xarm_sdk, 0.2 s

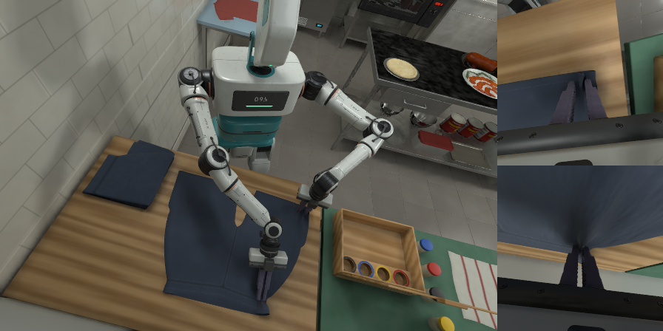R 742 -38 859, 72 -16 -67, 22 98 1, 8. L 441 209 855, 0 0 -100, 45 89 0, 20. Base. Camera 786 -233 1805, -52 21 -83, 15 98 15
right.set_servo_cartesian([742.0, -37.9, 859.1, 179.4, 47.7, 166.7])
right.set_gripper_position(52)
left.set_servo_cartesian([441.1, 208.8, 854.6, 179.9, -0.1, 153.4])
left.set_gripper_position(130)
base.move(0.0, 0.0, 0.0)

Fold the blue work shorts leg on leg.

right.set_servo_cartesian([741.5, -40.0, 854.2, 179.7, 47.2, 166.7])
right.set_gripper_position(53)
left.set_servo_cartesian([438.8, 206.1, 851.6, 179.9, 0.0, 153.3])
left.set_gripper_position(98)
base.move(-0.3, 0.0, 0.0)
